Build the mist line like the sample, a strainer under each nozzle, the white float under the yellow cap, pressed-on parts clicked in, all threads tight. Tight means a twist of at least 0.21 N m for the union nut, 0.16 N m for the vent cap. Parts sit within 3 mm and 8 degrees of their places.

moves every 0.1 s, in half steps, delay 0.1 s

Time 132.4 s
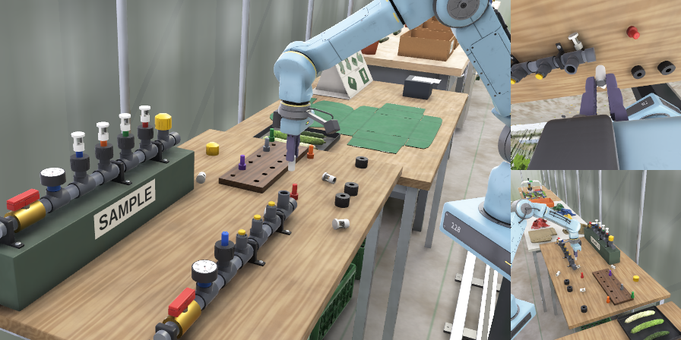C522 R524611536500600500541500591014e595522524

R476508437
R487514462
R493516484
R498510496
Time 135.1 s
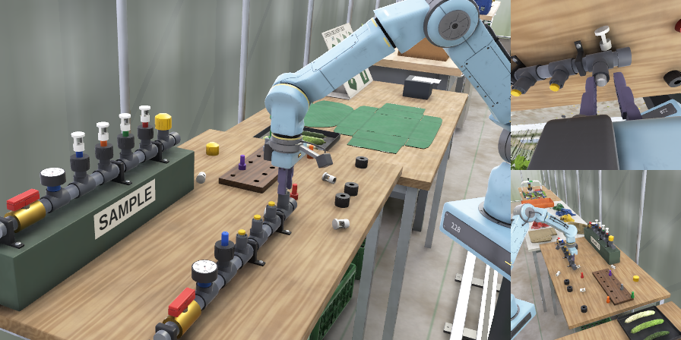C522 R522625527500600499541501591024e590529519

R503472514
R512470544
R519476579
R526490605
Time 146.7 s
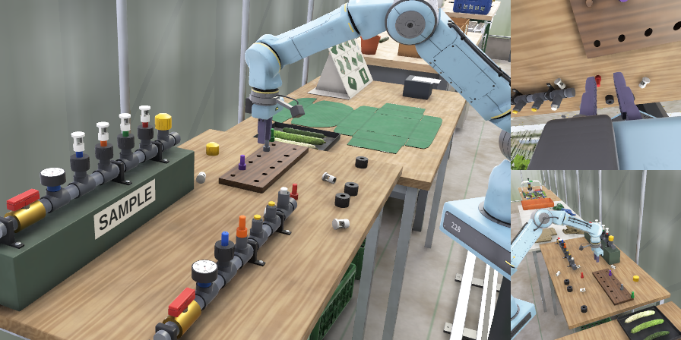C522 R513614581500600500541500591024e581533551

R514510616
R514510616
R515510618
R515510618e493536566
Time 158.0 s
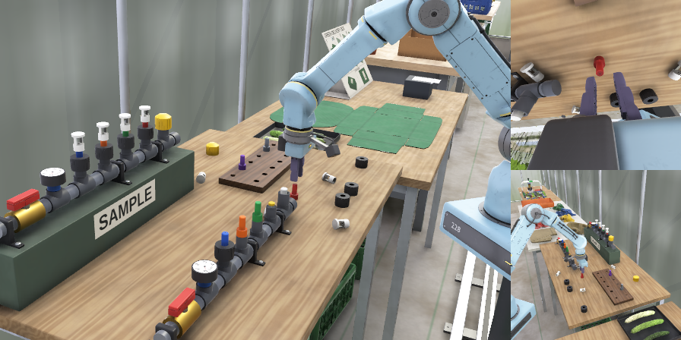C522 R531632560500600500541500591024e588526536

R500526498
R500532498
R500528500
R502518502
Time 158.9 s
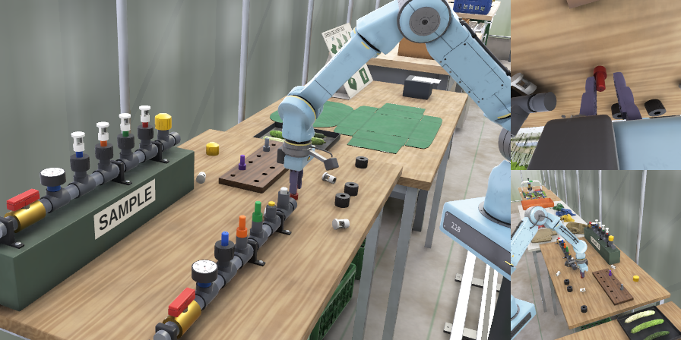C522 R531639560500600500541500591024e584530537

hold
hold
hold
R500492500500500500497
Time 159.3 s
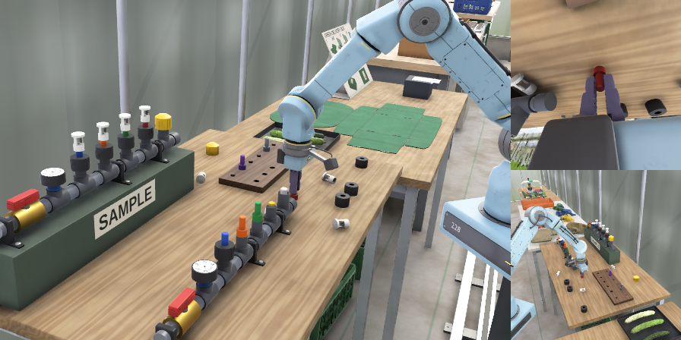C522 R531639560500600500542500591011e584530537

R500482500
R498462498
R498438494e528474487
R493420478
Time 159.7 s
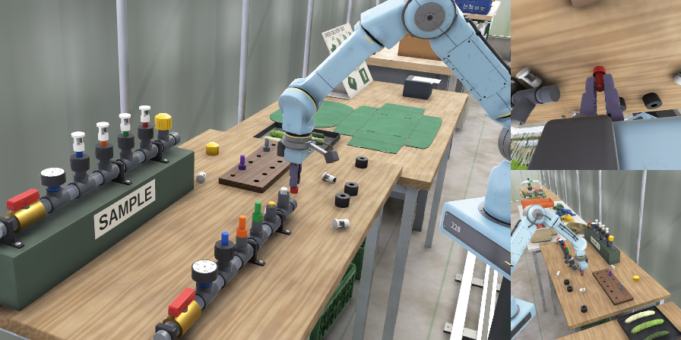C522 R531633560500600500542500591011e586528537

R484412457
R475422435
R469444415
R464468403
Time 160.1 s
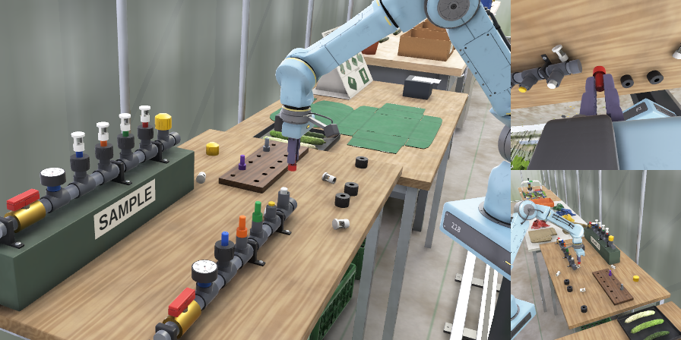C522 R526614546500600501542500591011e594521528

R460482395
R462492395
R464496399498500500500
R468502409
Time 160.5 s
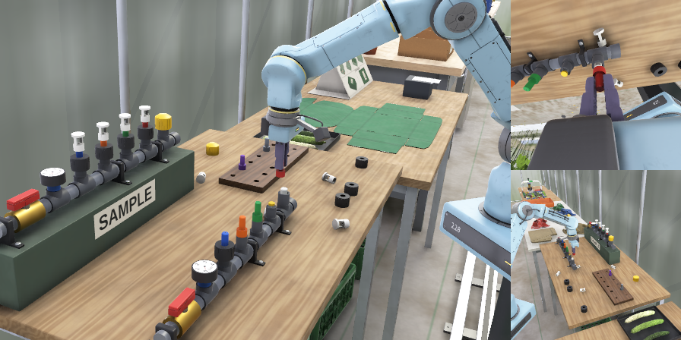C522 R518611524500600500542500591011e592527518

R473510427
R482516451
R491518476
R496514492
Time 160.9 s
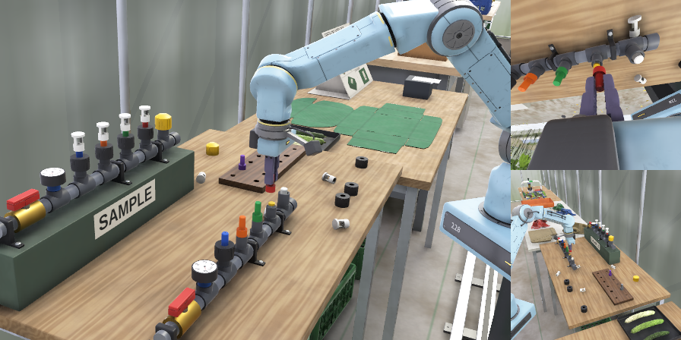C522 R514614512500600500542500591011e589531513

R498506498
hold
hold
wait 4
R504506498
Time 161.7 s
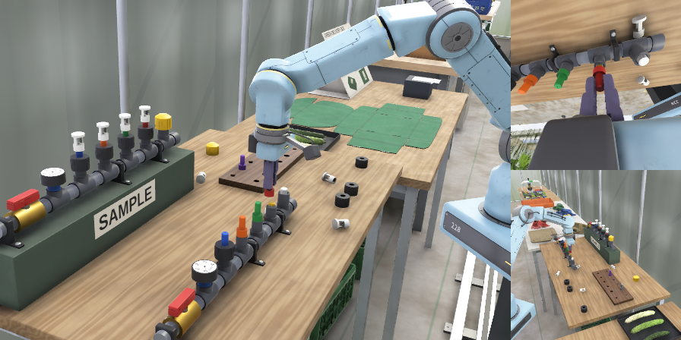C522 R513615512500600500542500591011e589532513

R508514498
R508516498
R504518498
R502520498
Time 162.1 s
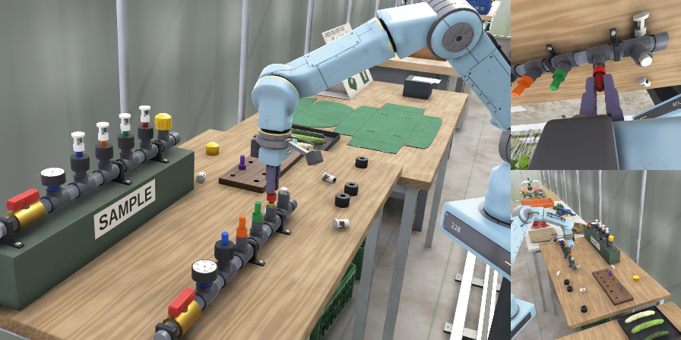C522 R515618511500600500542500591011e589532512

R500518500
R500512502
hold
R500500500
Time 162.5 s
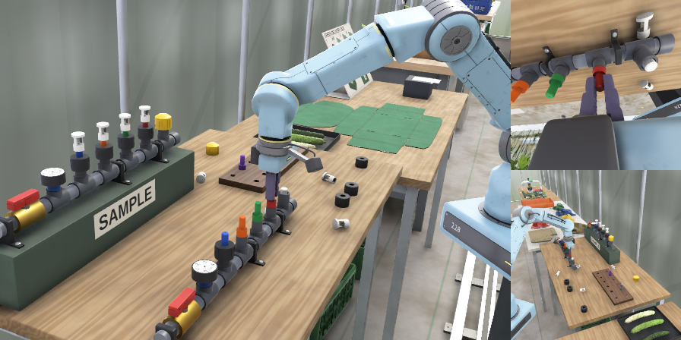C522 R515621511500600500542500591011e588534512

hold
hold
R500500500500500500534
hold
hold
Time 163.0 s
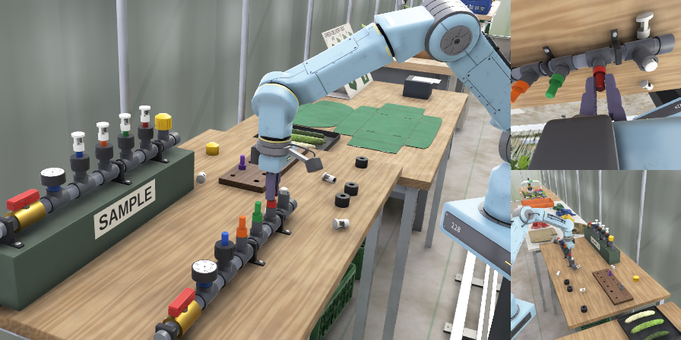C522 R515621511500600500542500591023e588534512

hold
hold
hold
R500498500
R500490498
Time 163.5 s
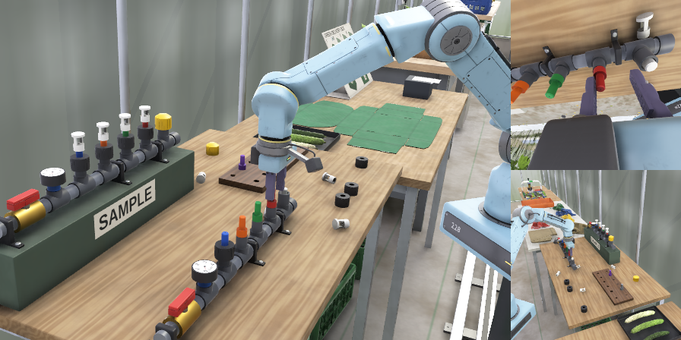C522 R515621511500600500542500591045e588534512

R498476496
R500452500500498500500
R508436508500492500500
R535448533500468500500
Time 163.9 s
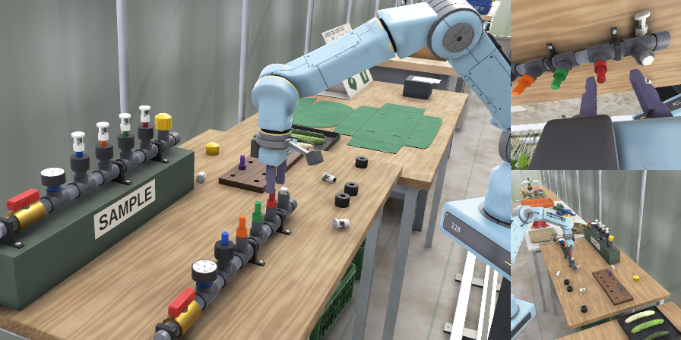C522 R514615511500600500541500591045e590532512

R562474556500442500500
R575494567500432500500
R579506567502428500500
R577512567502428500500
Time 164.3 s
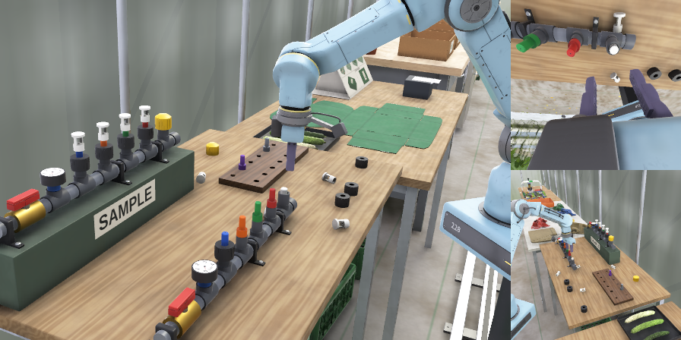C522 R526608522500600500506500600045e599520522

R577512567500428498500
R579514569500430498500
R577518567500430500500
R577526567500428500500
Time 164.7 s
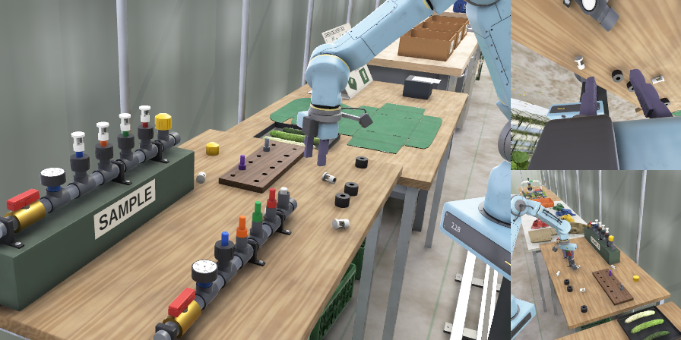C522 R544611536500600500452500588045e608511534

R573538565500432500500
R562556556500442500500
R548568542502456500500e479510523
R529570527502472500500e464520513
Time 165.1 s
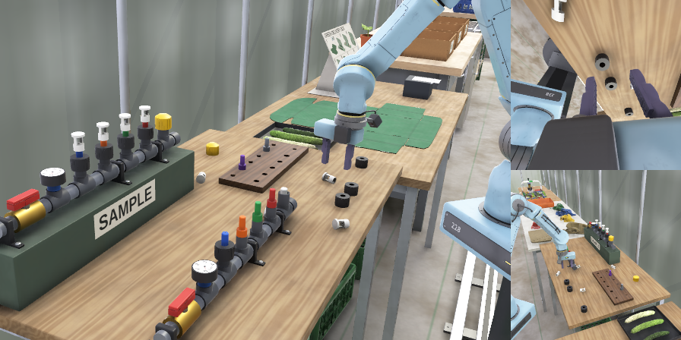C522 R559620550500600500416500554045e613507544

R515562513500486500500e460524512
R506546508
R502526502
R500512500500500500500
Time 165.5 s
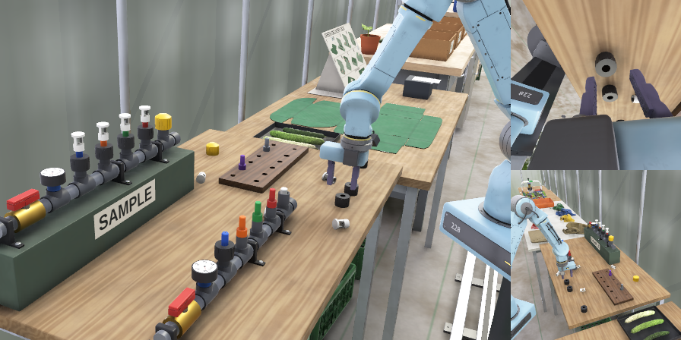C522 R564633554500600500409500541045e605512547

hold
hold
hold
hold
R502506498
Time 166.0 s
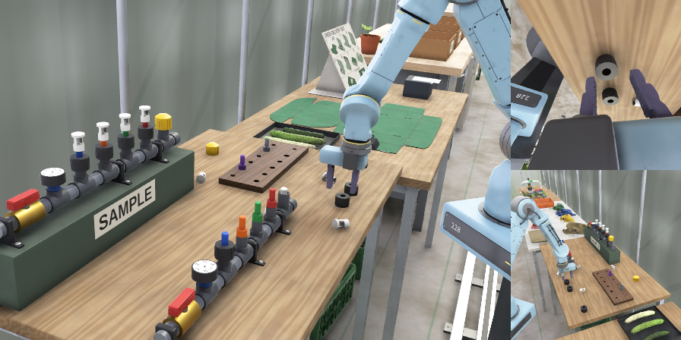C522 R564635554500600500409500541045e604513547

R502516496
R502528498
R500532500
R500526500
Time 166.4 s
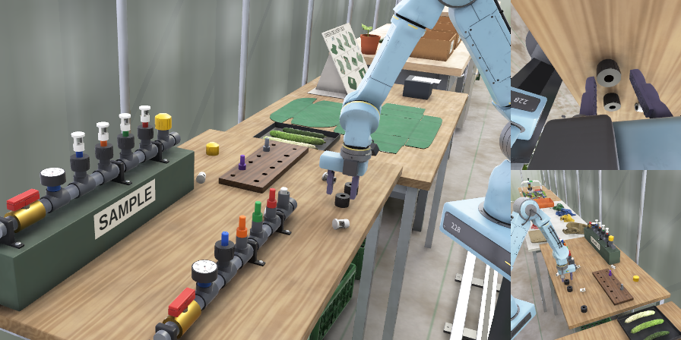C522 R564640554500600500409500541045e600516548

R498516500
R500508500
R500504500
R500500500
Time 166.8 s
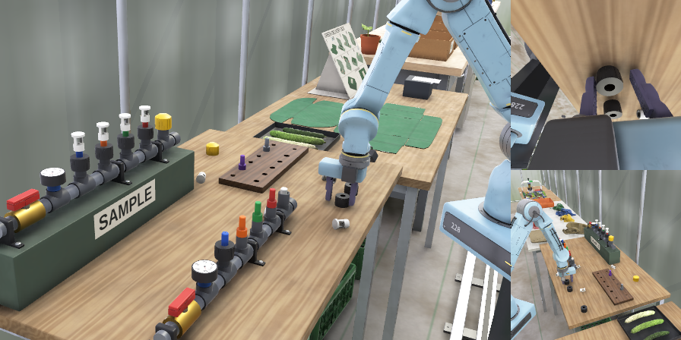C522 R564642554500600500409500541045e598517548

hold
R500500500500500500483
R500500500
hold
hold
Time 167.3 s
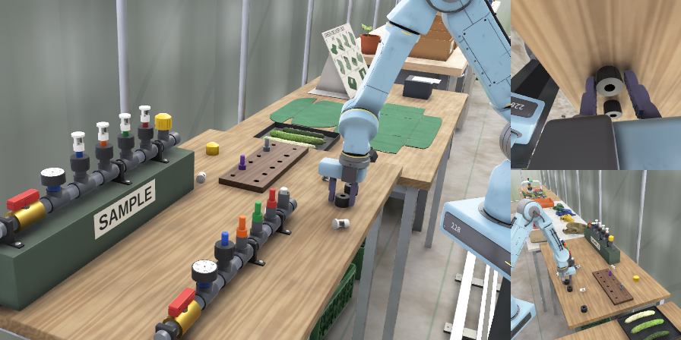C522 R564642554500600500409500541032e598517548

R500500500500500500492
hold
R500498500
R500486500500500500504
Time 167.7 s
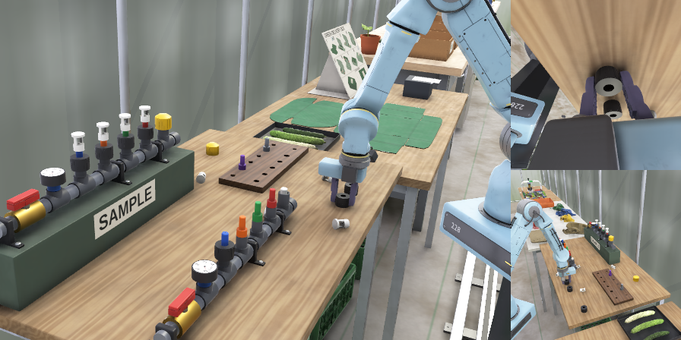C522 R564642554500600500409500541032e598517548

R500470500
R498442496500496500500
R492416490500492500500
R479402477500484500500
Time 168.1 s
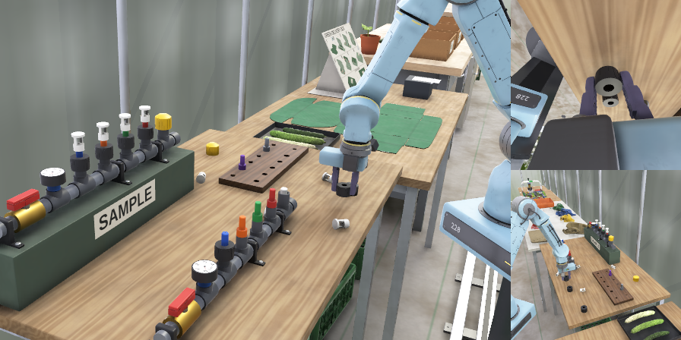C522 R563633553500600500408500540032e603513547

R464402461500472500500
R446418440500458500500
R433442425500446500500
R423468415500438498500
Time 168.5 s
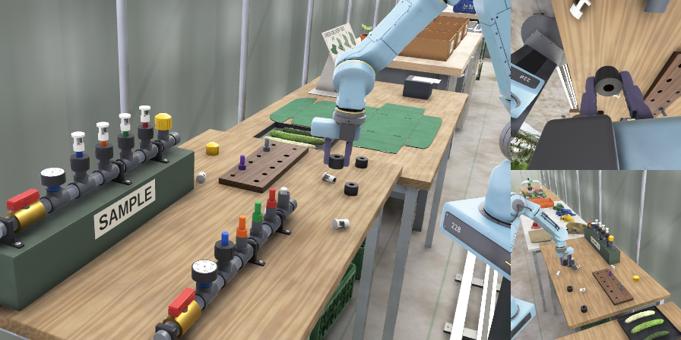C522 R554613543499600500401499515032e614507544

R421482411500436500500
R421490411498436500500
R418492409498434500500
R418492409500436500500e439546468
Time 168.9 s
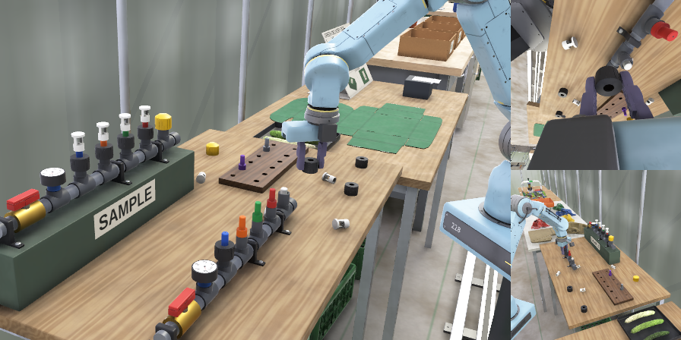C522 R536609523500600500406500466032e604513540

R418492407500434502500e437552462
R420492409498434502500e437560464
R419492413498436500500
R425496417500440500500
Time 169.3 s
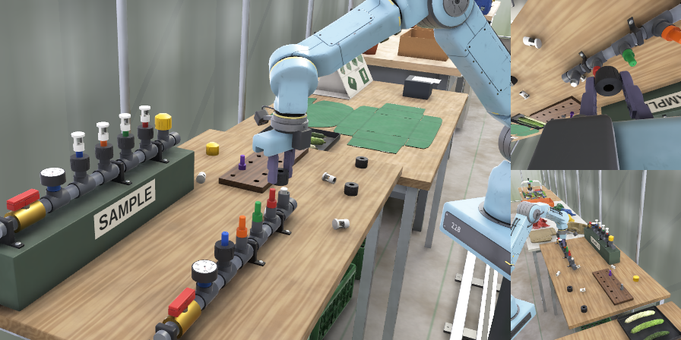C522 R516607501500600500439500421032e587528530

R431502423500444500500
R441510434498452502500
R454518450498462502500
R473520471500478500500
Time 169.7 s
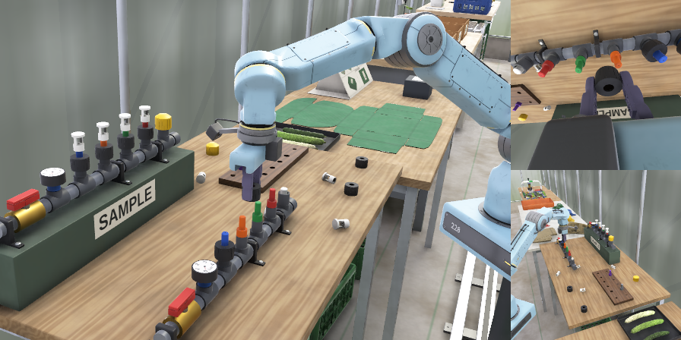C522 R504608488500600500468500405032e578542523

R486522489500490500500
R496514496
hold
R500500500
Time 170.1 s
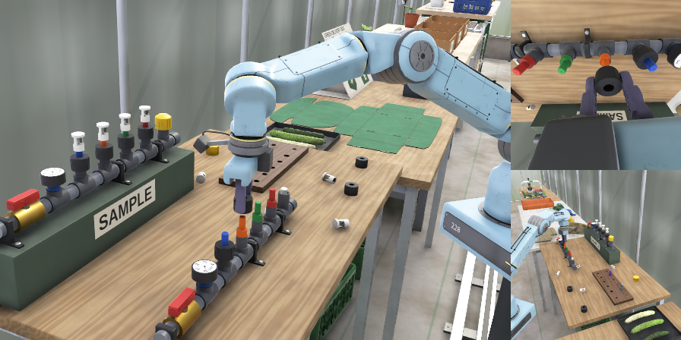C522 R501612485500600500475500403032e574549520

hold
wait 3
R500512500
R500526500
R498538500
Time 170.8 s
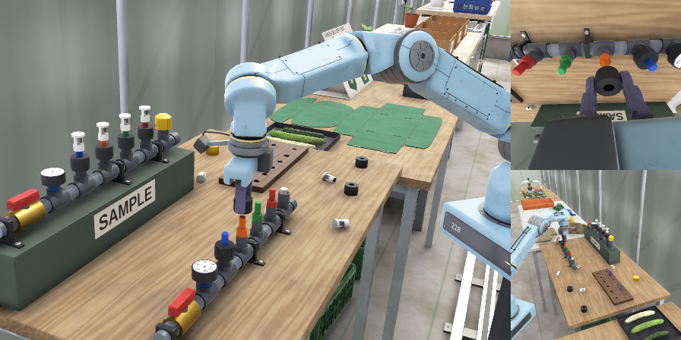C522 R501613485500600500475500403032e574549520

R500542500
R500540498
R500532498500500502500
R500526500
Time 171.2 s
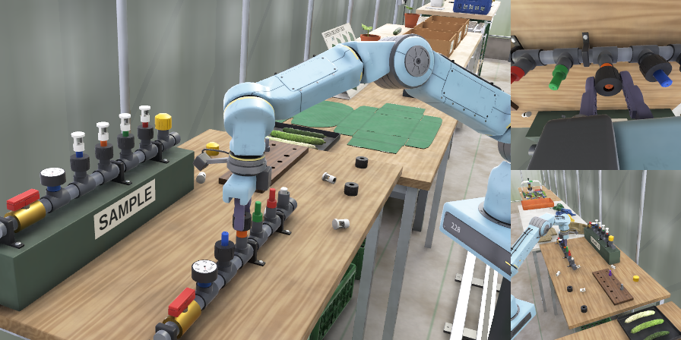C522 R501621485500600500475500403032e572552520

R500518500
hold
R500502500
hold
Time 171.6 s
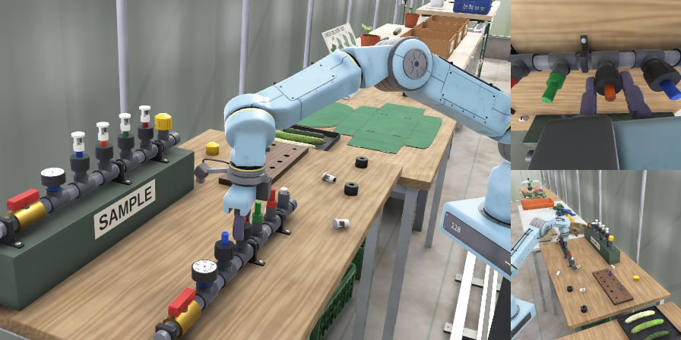C522 R501625485499600500475500403032e572553520

hold
R504502498500534498492
R508500496500570498500
R510500494500588500500
R510500492500596500500
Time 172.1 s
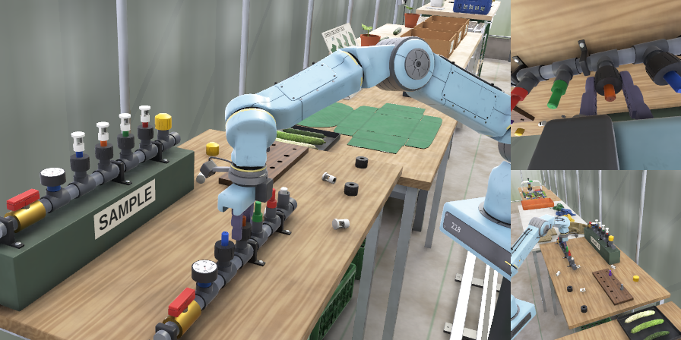C522 R502625484500600500451500413032e573552519

R508500490500600500500
R506500488500604500500
R503500486500606500500
R499500484500608500500
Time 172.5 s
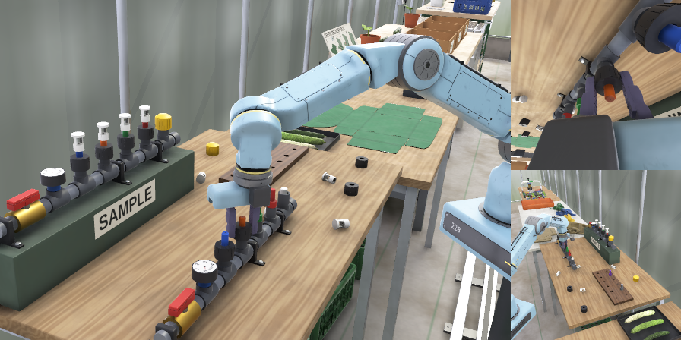C522 R504625482500600500405500470032e575550514

R497500486500608500500
R493500486500610500500
R492500488500610498500
R488500488500610498500
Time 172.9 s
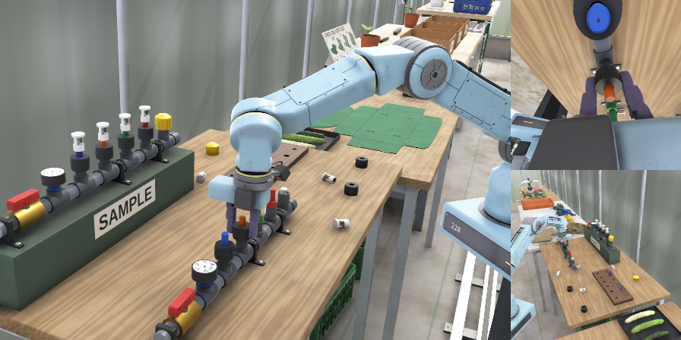C522 R504625479500600500413499550032e577552507

R486500493500610500500
R486500495500610500500
R484500499500610500500
R484500501500608500500
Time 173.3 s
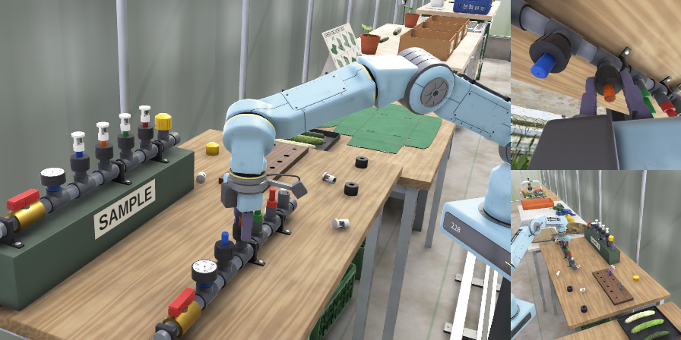C522 R501625477500600500480500598032e577557502

R484500505500608500500
R486500507500610500500
R488500510500610500500
R490500512500610500500
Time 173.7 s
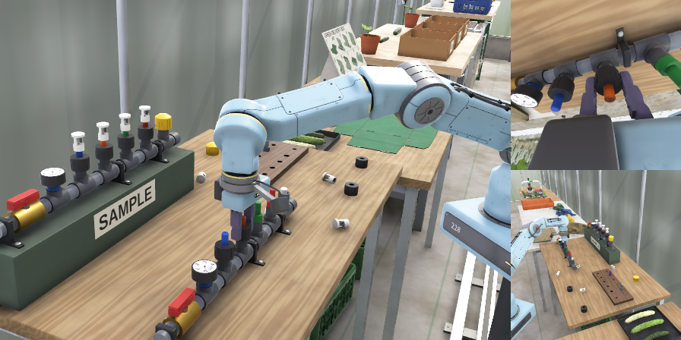C522 R498625478500600500559500581032e576563500

R493500514500610500500
R497500514500610500500
R499500514500610500500
R503500514500610500500e511500482
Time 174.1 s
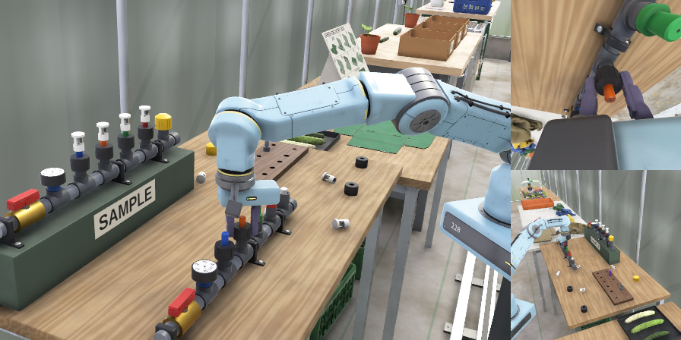C522 R496625480500600500599500510032e575565498

R507500514500610500500e513498477
R508500512500610500500
R510500510500608500500
R512500508500608500500
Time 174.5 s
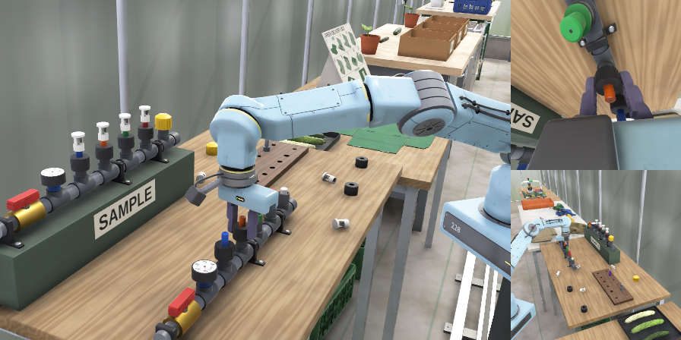C522 R497625484500600500574500433032e578565494

R514500503500608500500
R514500501500604500500
R514500499500592500500
R510500498500568500500
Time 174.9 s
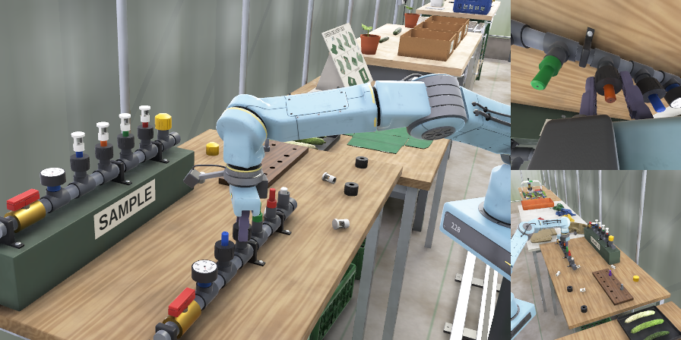C522 R500626485500600500502500400032e582565489

R506500498500534498500
R502500498
hold
hold
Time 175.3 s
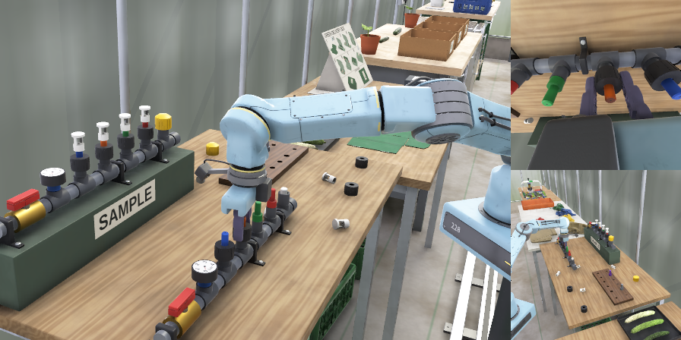C522 R501626485500600500470500405032e583566486

R500500498500498500510
hold
hold
hold
R498500500500484500500
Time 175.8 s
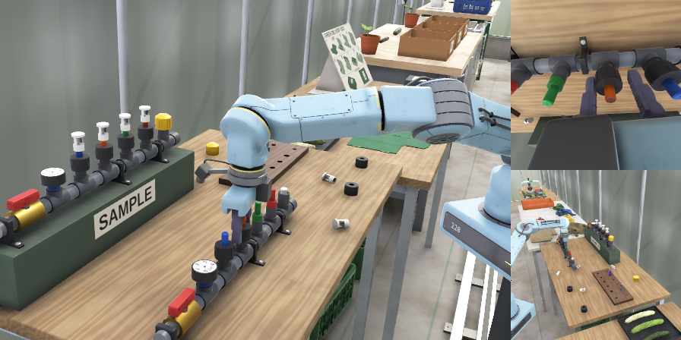C522 R501626485500600500470500404042e583566486

R494500504500454500500
R488500506500424500500
R484500505500404500500
R482500499500394500500
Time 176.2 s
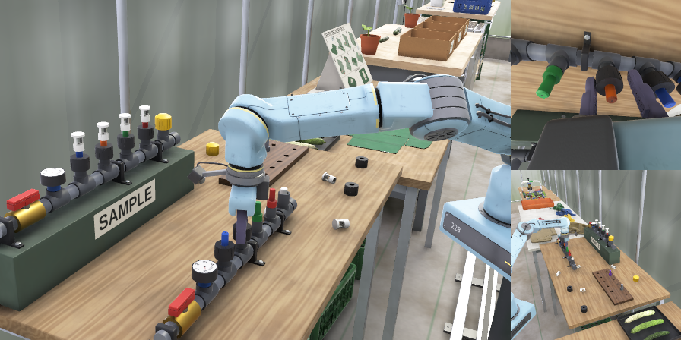C522 R500626485500600500502500400042e582565489

R484502493500390500500
R486500489500390500500
R489498486500390500500
R491500484500390500500
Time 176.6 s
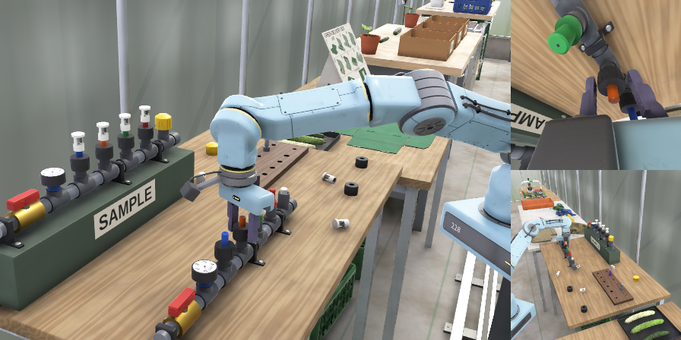C522 R497626484500600500574500433042e577565496

R495500482500390500500
R499500482500390500500
R503500482500392500500
R505500484500390500500
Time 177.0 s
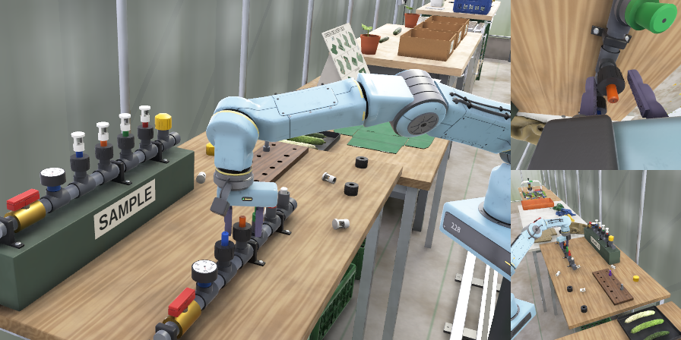C522 R496625480500600500598500521042e574566500

R509500486500390500500e502492498
R511500486500390500500e508488496
R516500487500390500500
R518500493500390500500
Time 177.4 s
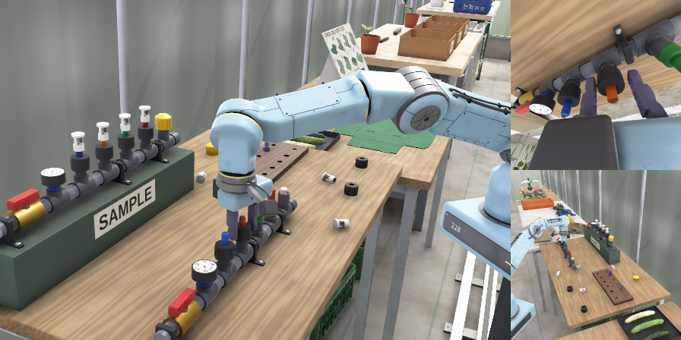C522 R498626477500600500549500587042e576563500

R518500499500392500500
R518500501500390500500
R516500505500390500500
R516500507500392502500
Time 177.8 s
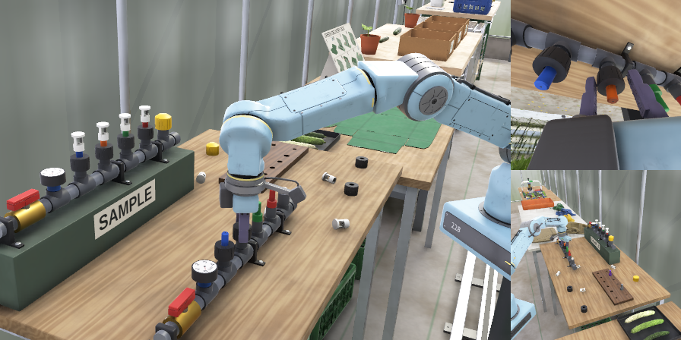C522 R501626476500600500478500598042e577558501

R514500511500390502500
R513498514500392500500
R509498516500392500500
R505500518500392500500
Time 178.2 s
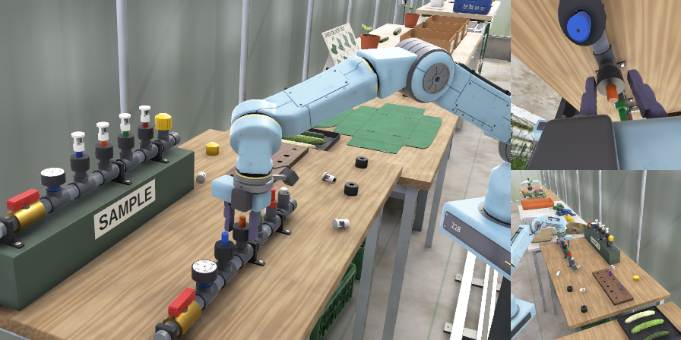C522 R504626478500600500413500550042e577552507

R501500518500394500500
R497500516500396500500
R495500516500396500500
R493500516500398500500
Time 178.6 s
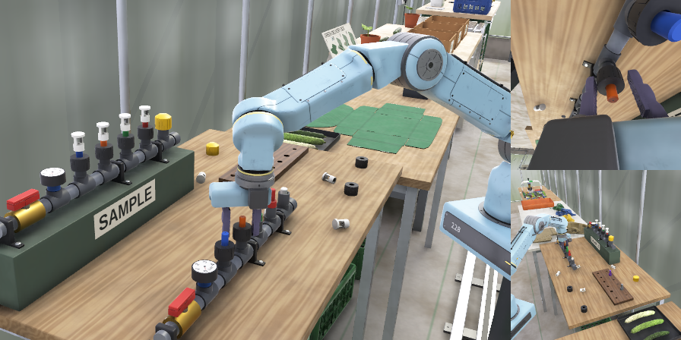C522 R505626482500600500404500471042e576550514

R489502514500398500500
R486500511500402500500
R486500507500410500500
R488500504498426500500
